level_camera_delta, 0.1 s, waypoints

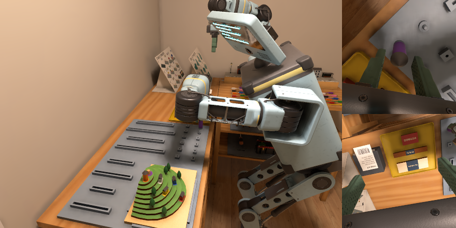R 230 240 1247, 0 100 0, -23 0 -97, 110. L 144 565 1039, 1 100 0, -93 1 -37, 40. Base. Camera 635, -1 46 89, 100 2 0

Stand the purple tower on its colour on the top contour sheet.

R500500500500500500500 L500502500500499501500 B500500500
